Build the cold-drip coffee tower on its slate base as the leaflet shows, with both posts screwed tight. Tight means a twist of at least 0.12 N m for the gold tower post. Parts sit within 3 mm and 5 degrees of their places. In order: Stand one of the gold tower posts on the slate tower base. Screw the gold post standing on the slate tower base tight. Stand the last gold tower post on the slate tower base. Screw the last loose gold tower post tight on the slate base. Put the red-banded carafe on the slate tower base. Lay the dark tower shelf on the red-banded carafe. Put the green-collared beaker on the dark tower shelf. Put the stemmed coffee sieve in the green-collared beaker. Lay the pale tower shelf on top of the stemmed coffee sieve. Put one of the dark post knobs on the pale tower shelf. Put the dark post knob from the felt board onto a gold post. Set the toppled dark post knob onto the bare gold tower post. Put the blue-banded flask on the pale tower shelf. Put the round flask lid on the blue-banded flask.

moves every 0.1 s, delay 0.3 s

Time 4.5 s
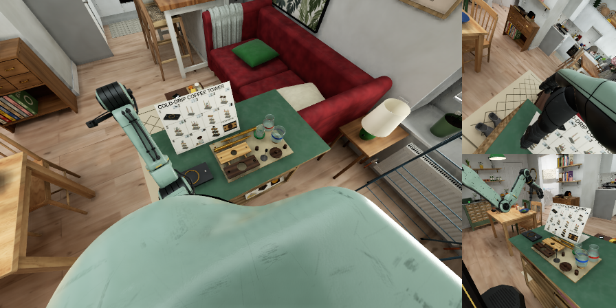C559 R398645372500600500439500580115t519487648i527625649m505626650r484626645e459642298

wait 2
Ri501500500m501500500r500488501
Ri502500500m502500500r500451492
Ri503500500m502500500r502430465
Rm502500500r503441438
Rr504473445
hold
Rr500500491
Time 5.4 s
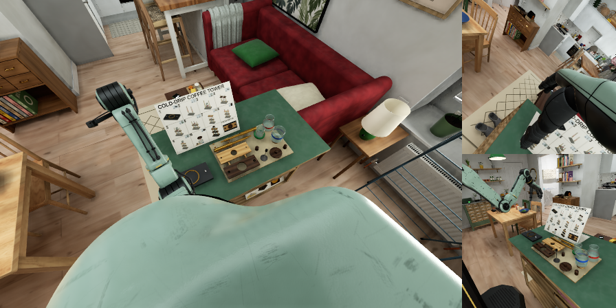C559 R398645372500600500439500580115t519487647i530625649m507626650r486553610e459642298

Ri500499500
R506504502t500504501i500494501m500496500
R516509506500501500500t500507501i500491501m500493500
R526515511t500510501i500489500m500490500
R534520515500501500500t500510500i500490500m500490500
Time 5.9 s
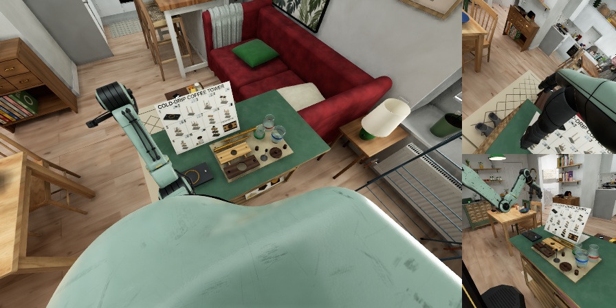C559 R400645372500600500439500580115t520488648i530623650m508625650r487548580e460643297

R540525517500502500500t500510500i500490500m500489500
R542526518500502500500t500510500i500490500m500489500
R543526518500502500500t500510500i500489500m500489500
R544526518500502500500t500511500i500489500m500489500
R544527518500502500500t500511500i500489500m500489500
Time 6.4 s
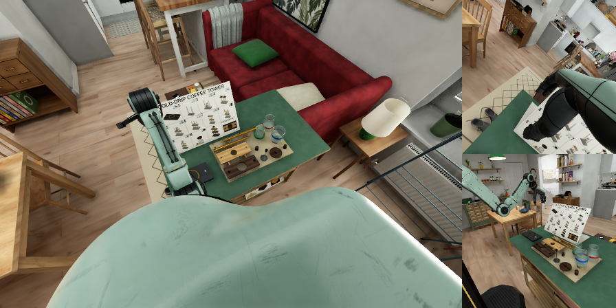C559 R418657381500600500442500581084t520504649i530605650m508608650r487548580e472648295

R544527518501502500500t500510500i500489500m500489500
R543526518501502500500t500510500i500489500m500489500
R543526518500503499500t500509500i500489500m500489500
R543527518t500510500i500489500m500489500
R543527518501502500500t500510500i500494500m500489500
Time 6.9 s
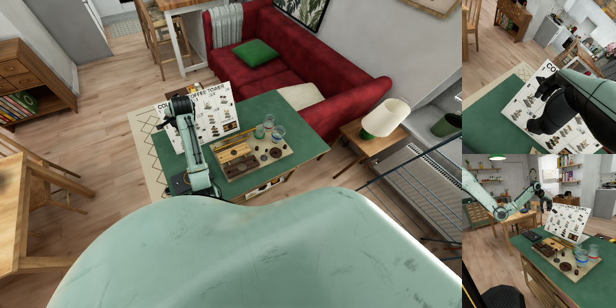C559 R443672391499600500445500583050t520520649i530587650m508590650r487548580e484652294

R543526518501502500500t500510500i500495500m500495500
R543526518500502500500t500502500i500499500
R544526518500503500500t500509497i500493498m500495498r500500499
R544526518t500501500i500499500m500498500r500501500
R543526518501502499500t500501500m501500500r500500501
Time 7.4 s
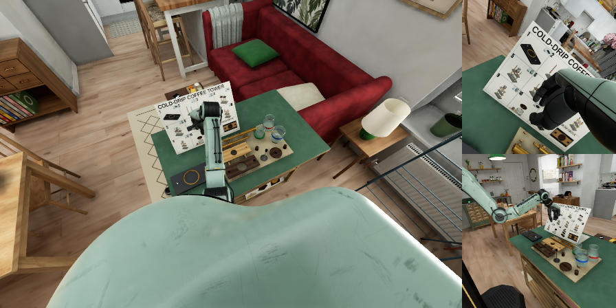C559 R467687402499600499448500585025t520533649i530576650m508578650r487548580e493651296

R543526518501502499500t501509498i500496499m500496499r500500499
R540524517501502500500t500500501i500501500m500499500r500499500
R536521516501502500500t500501500i500499500r499500500
R529517512501502499500t499496501i500503501m500502501r500500501
R521512508
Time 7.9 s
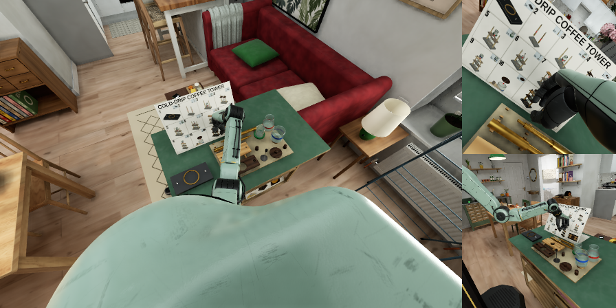C559 R491702412499600499451500587012t520541647i530572649m508573649r487548579e502647303

R512507505
hold
hold
hold
R500500500
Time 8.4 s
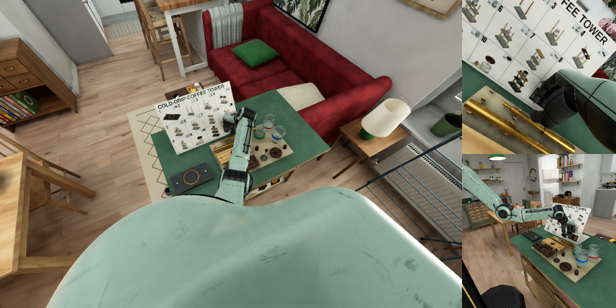C559 R502708416500600500453500588019t520537648i530575650m508575650r487548580e506643307

R504499497500501500500
R507497493500502500500
R507497492500502500500
R506498493
R504498497500501500500
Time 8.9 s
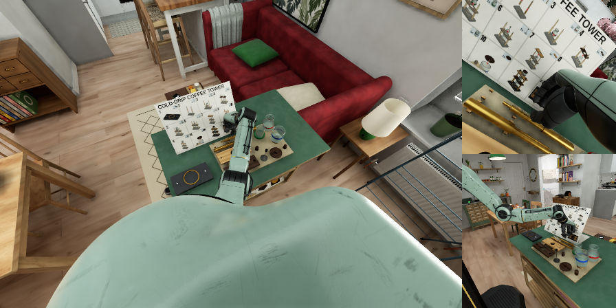C559 R503707415500600500454500589019t520537648i530575650m508575650r487548580e506644306

hold
hold
hold
R500508500
R500516501
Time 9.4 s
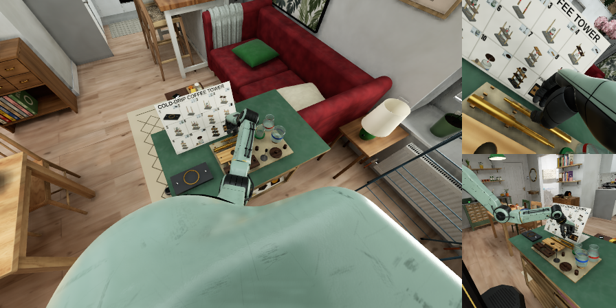C559 R505707413500600500456500590019t520537648i530575650m508575650r487548580e507646303

R499519501
R499517502
R500514501500500500500
R500512500
R500511499
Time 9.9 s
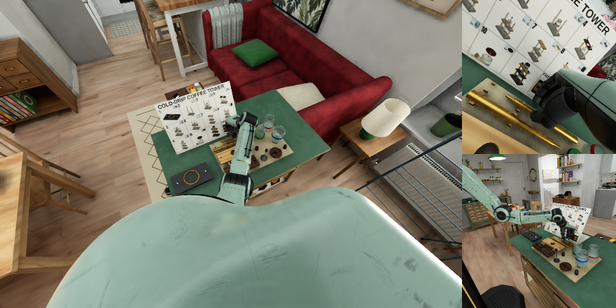C559 R505714413500600500455500590019t520537648i530575650m508575650r487548580e507645305

R500509499
R500505500
R500502500
hold
Rt500500501
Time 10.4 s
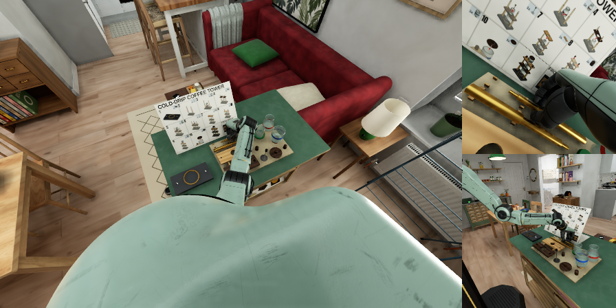C559 R505719414500600500455500590019t520537648i530575650m508575650r487548580e507644306

Rt500500501i500498500m500499500
R501501498t500504500i500495500m500495500
R502501497t500505500i500495500
Rt500505500i500494500m500495500
Rt499500500i500499500m500499500
Rt501512496i499493497m500494497r500500498
Rt502525490i498488495m499488494r500500496
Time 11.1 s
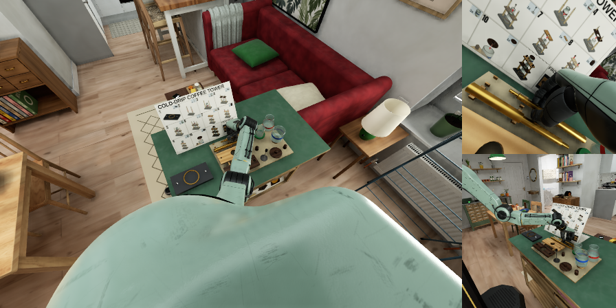C559 R505719413500600500456500590011t520540649i531571650m508571650r487548580e507644305

Rt504534485i497484493m499484492
Rr500500496
Ri497483493r500500497
Rm498484492r500500497
Rr500501497
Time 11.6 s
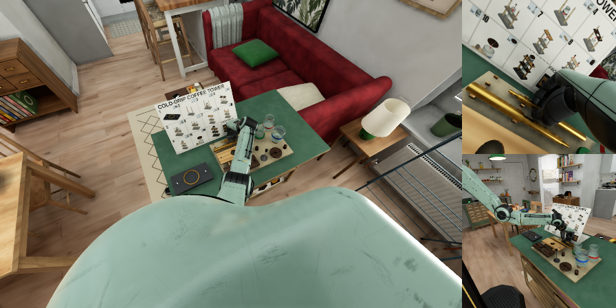C559 R505719413500600500455500590007t520543648i530569650m509570649r487548576e507644305

hold
Rr500501497
hold
R500500500r500501497
R501496500498500502500
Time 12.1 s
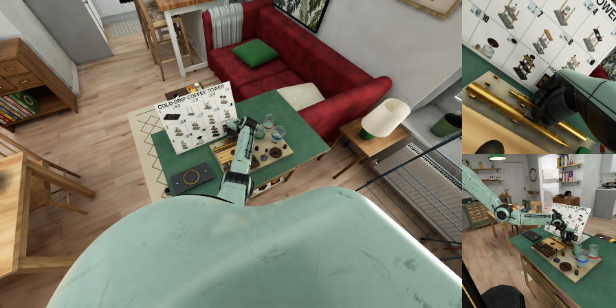C559 R505719413500600500456500590007t520543648i531569650m508570649r487549571e507645305

R502492501497500505500
R503490502497500506500r499502499
R503489502497500507500
R503488502497501507500
R504488502496500507500
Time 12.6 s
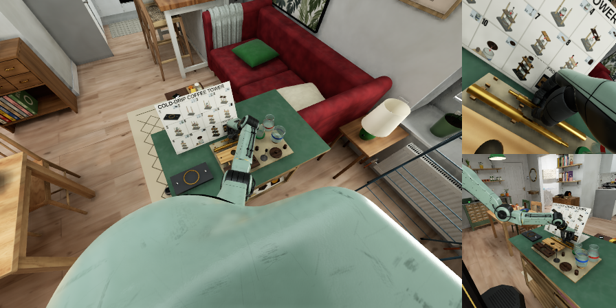C559 R506717413495600497455501590007t520543648i531569650m508570649r487550568e509642308

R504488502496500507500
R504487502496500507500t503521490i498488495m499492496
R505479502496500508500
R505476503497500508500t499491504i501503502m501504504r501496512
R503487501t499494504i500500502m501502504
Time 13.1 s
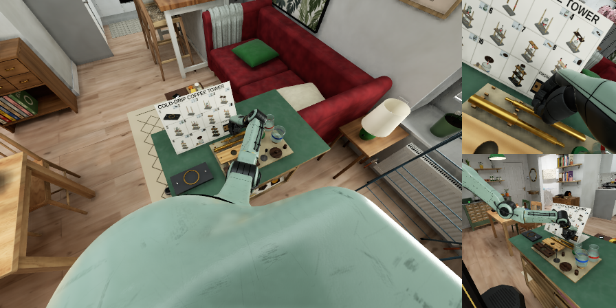C559 R507711414482598490456501590000t520554644i530563648m508561646r486552567e514637314

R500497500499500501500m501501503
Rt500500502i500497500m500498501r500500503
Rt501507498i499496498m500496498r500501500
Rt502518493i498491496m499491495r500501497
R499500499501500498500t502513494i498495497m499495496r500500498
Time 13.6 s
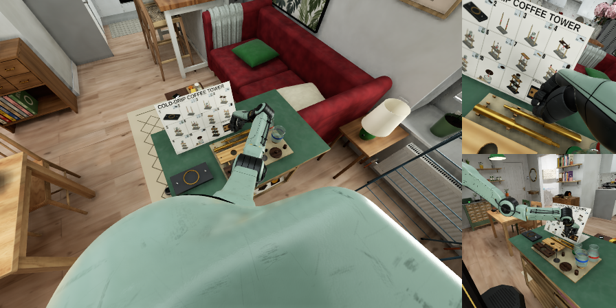C559 R508704414474596487456500590000t519549648i531564650m508564650r487548579e517634316

R498501498503500495500t501499499i500504500m500504500r500499500
R495503497504499492500t500488501i501511501m501512501r500499502
R494504496505499489500t500485502i501512502m501513502r500500502
R494504496506499488500i500509501m500509501
R494504496506499489500
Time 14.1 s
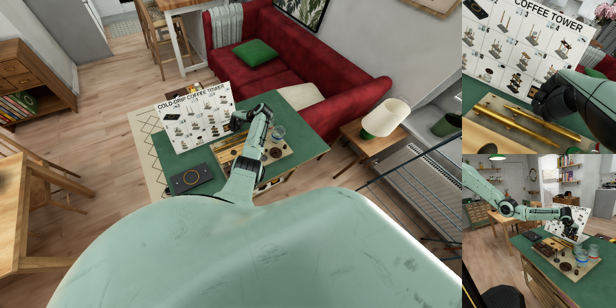C559 R507704414479597489456500590000t520551647i531564649m508564648r487548578e514638312

R496503497505499492500
R497502498503500494500
R498501499502500496500
hold
hold
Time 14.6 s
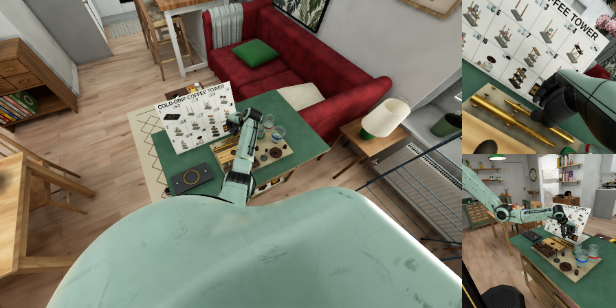C559 R506706412498600499454500589019t520537649i531575650m508575650r487548579e508645304

R500509501
R500517501
R500518501499500500500
R500517501
R500515501
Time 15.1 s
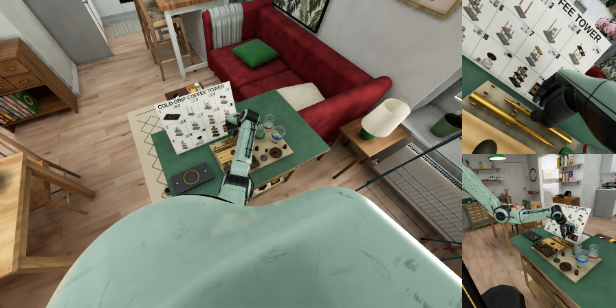C559 R505709413500600500454500589019t520537649i531575650m508575650r487548579e507645304

R500513500
R500511500
R500509499
R500505500
hold
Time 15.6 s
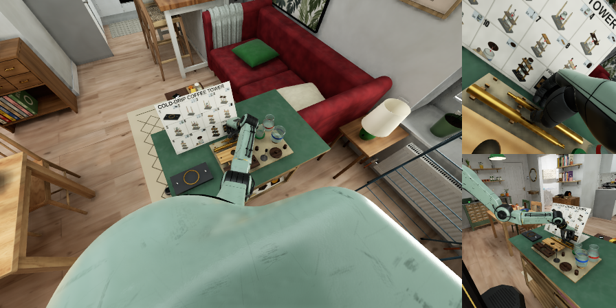C559 R505718413500600499454501589019t520537649i531575650m508575650r487548579e508644306

hold
R501502498t499503500i500498500m500498500
R502502497t500506500i500495500m500495500
Ri500495500
Rt499505500i500494500m500495500
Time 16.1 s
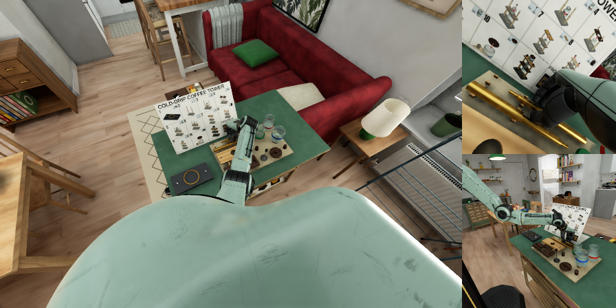C559 R505719413500600499454501589019t520537649i531575650m508575650r487548579e508644306

Rt499501500i500497500m501500500
Rt500513496i499494498m500494498r500500499
Rt502526490i498489495m499489494r500500496
Rt504536484i497484493m498484492
Rr500500496
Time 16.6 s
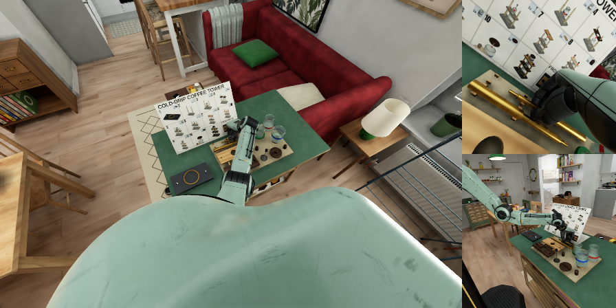C559 R506719413500600499454501589011t520540650i531570651m509571650r487548579e508644306

Ri496483493m499484492r500500497
Rr500500497
Rr500501497
hold
Rr500501497
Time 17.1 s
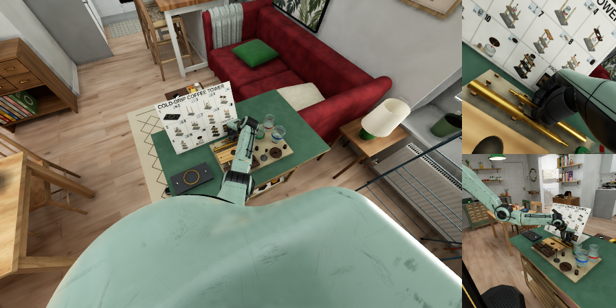C559 R506719413500600499454501589007t520543648i530570650m508570650r487549574e508644306

R500501500
R501497500499500503500r500501497
R502493500498500505500
R503490502497500506500
R503489502497500506500t504533485m499483492r500501499
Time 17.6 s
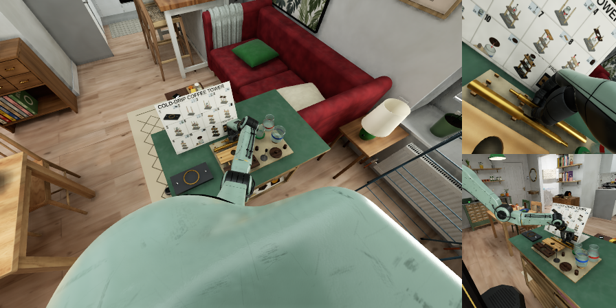C559 R506719412499600499454501589007t520543648i530570650m508570650r487550569e508644306

R503489501497500506500
R502490501496500506500
R503489502496500506500
R504488502496500507500
R505481502496500508500
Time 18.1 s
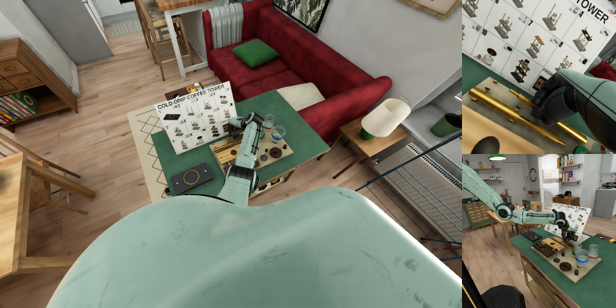C559 R507714413488599493454500589007t520543648i530570650m508570650r487551567e512639311

R506474503496500509500
R507469503496500509500
R506466503496500508500
R502471503497501507500
R496478501499501506500
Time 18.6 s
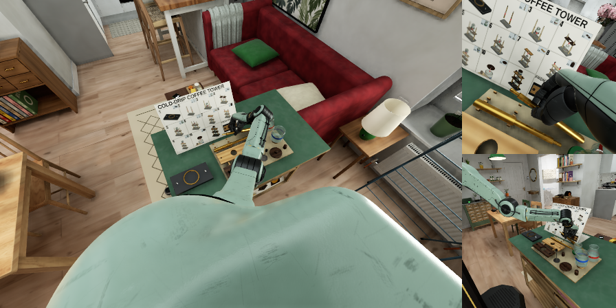C559 R508705414475596487454500589007t520543648i530570650m509570650r487551567e517634316

R486483495500500507500
R477486489500500509500
R469487483498501512500
R464487477497501514500
R463487473496500515500
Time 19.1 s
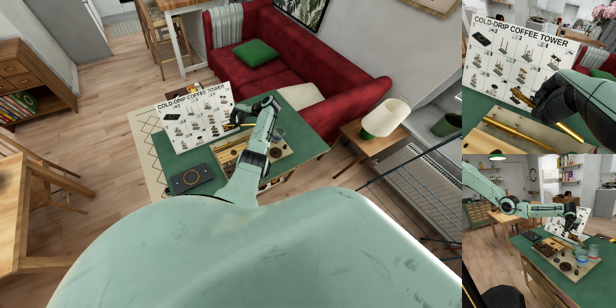C559 R505690413460590483455496589007t520543648i530570650m509570650r487551567e518634315

R463488471496499515500
R463488469495498515500
R464489468494498515500
R466490467494498515500
R466490465494498515500
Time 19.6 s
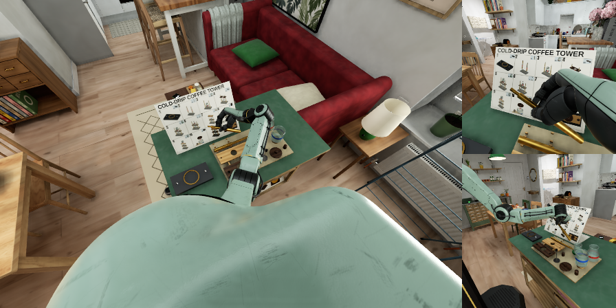C559 R484682399438575478457490590007t520543648i530570650m509570650r487551567e512646302

R467491464493497515500
R468492463493497515500
R469493463493498514500
R469493462492498514500
R470494461491498514500
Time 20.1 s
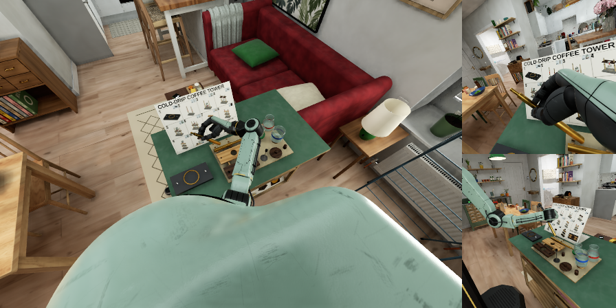C559 R466676381423555469456489589007t520543648i530570650m509570650r487551567e506654290

R470496460491498514500
R471498460490498514500i498483493m498483490
R472500460489498513500
R475502464489499511500
R478503468490499509500
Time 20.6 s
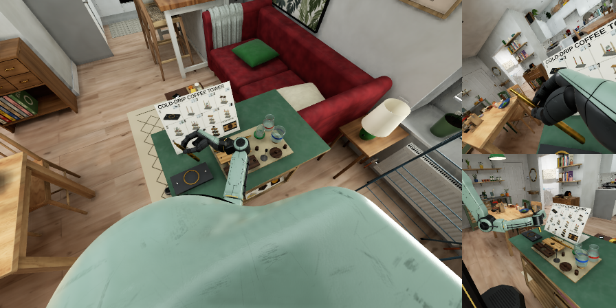C559 R447671356412525459456492589007t520543648i530570650m508569650r487551567e499662267

R483504476493499507500
R489503484495499505500
R495502492
hold
hold
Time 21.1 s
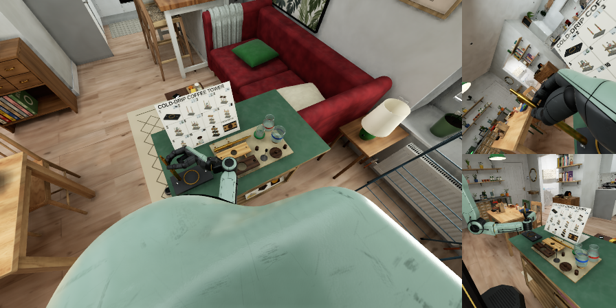C559 R435672339411502455455499589007t520543648i531569650m507569649r487551567e496664253

hold
R499503501
R498506501501500501500
R498507501
R498506500501500500500
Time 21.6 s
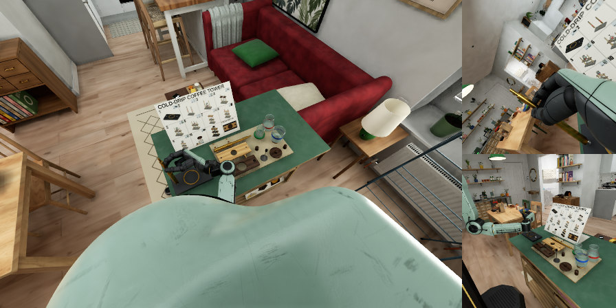C559 R434672338411500454454500589007t520543648i531569650m507569649r487551567e496664252

R499503500t503533485m500484492
hold
hold
hold
hold
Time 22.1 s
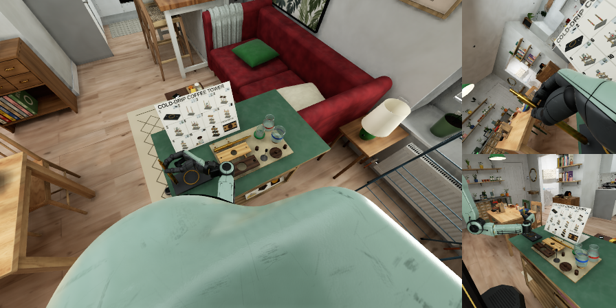C559 R433675338411500454454499589007t520543648i531569650m507569649r487551567e496664253

R501500500
hold
R500502500
R500503500
R500503500
R500502500
R500503499
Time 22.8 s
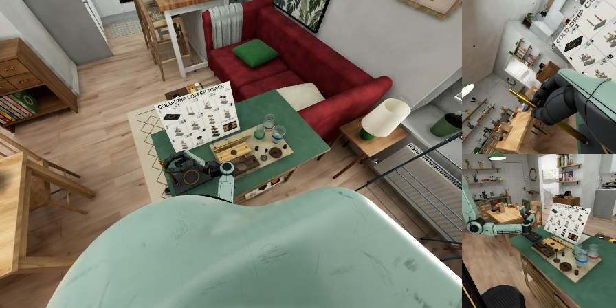C559 R433676338411500454454499589007t520543648i531569650m508569649r487551567e496664253

R500504499
R500506500
R500500500
hold
R499500500500500500500
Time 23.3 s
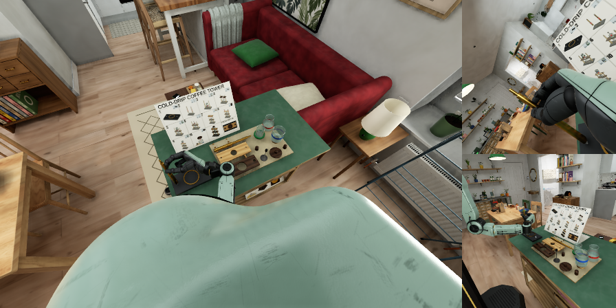C559 R433676338411500454454498589007t521543648i531569650m508569649r487551567e496664254

hold
hold
hold
hold
R500499500
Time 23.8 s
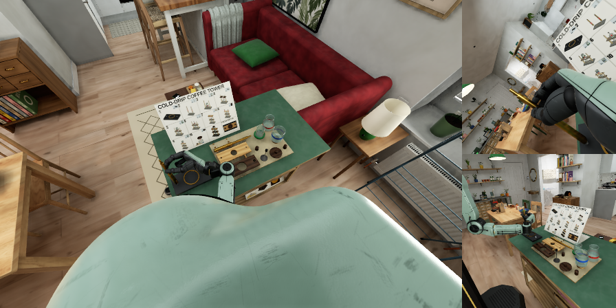C559 R433676338411500454454498589007t520543648i531570650m508569649r487551567e496664254

R500498500
R501498499
R502499498
R501501499
R500502500
R500503500
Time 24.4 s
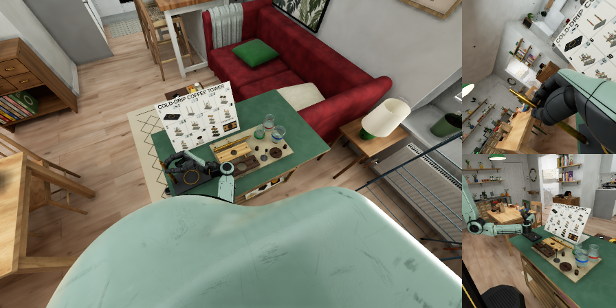C559 R434676338411500454454498589007t520543648i531570650m508569649r487551567e496664253

R500503500
R500502500
R500502500
R500503500
R500503500
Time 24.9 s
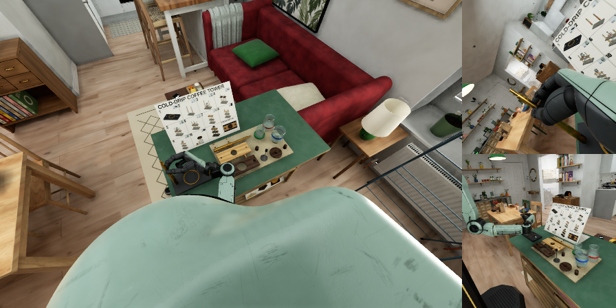C559 R434677338411500454454498589007t520543648i531570650m508569649r487551567e496664253

hold
hold
R500500500
hold
hold
hold
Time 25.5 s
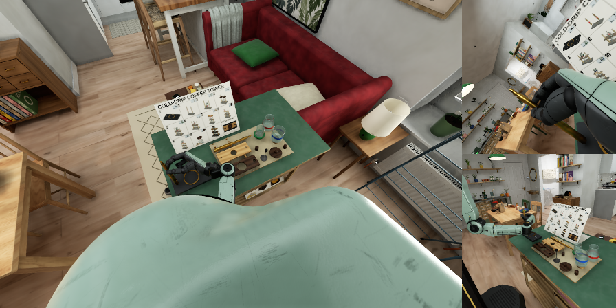C559 R434678338411500454454498589007t520543648i531570650m508569649r487551567e496664254

R500500500
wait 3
Rt502530488i497484494m499485493
Rt501514496i499493498m500493497
Rt500499500i500501500m500499500
Rm500501500
hold
Rt500500499i500501500m500501500
Rt500499500i500502500m500502500
Rt500495500i500506500m500506500r500499502
Rt499491500i500509500m500509500r500498506
Ri500507500r500499506
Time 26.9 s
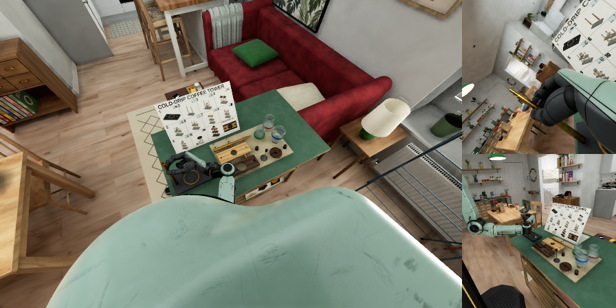C559 R434678338411500454454498589012t521540648i531572650m508571650r487551567e496664254

Rr500499507
Rt500499500r500499506
Rr500499505
R503500501
R508501503r500500502
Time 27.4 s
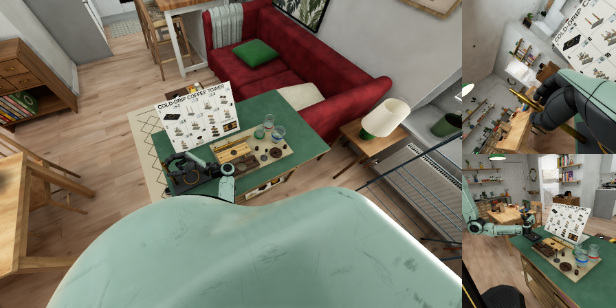C559 R434678338411500454454498589030t520532648i531581650m508581650r487549575e496664254

R512499506
R514495508
R514493508
R513492507
R509494504
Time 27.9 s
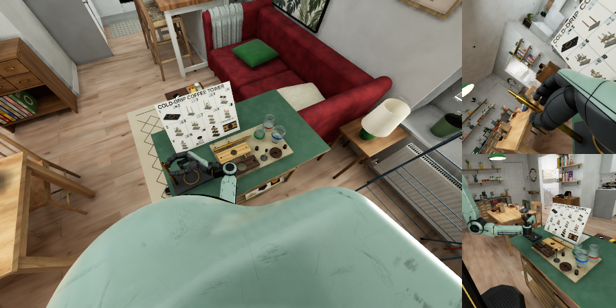C559 R438677340411500455455498589030t520532648i531581650m508581650r487549580e497663256

hold
hold
hold
Rt500498501i500504501m500498499
Rt499487503i497516503m499486489
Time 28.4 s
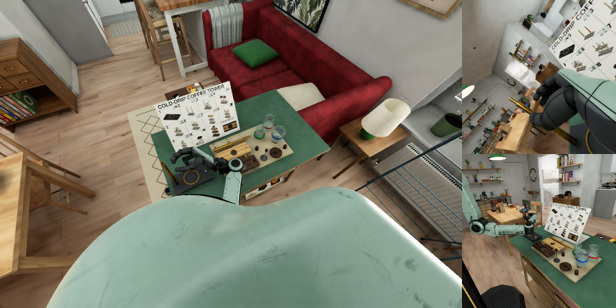C559 R443675342411500454454498589030t520532648i531581650m508581650r487549580e497663258

Rt500471502i497531502m499477470
Rt500464499i493536498m499478454
Rt501469496i494527495m502489457
Ri492513496m501496473
Ri495504498
Rm500498495
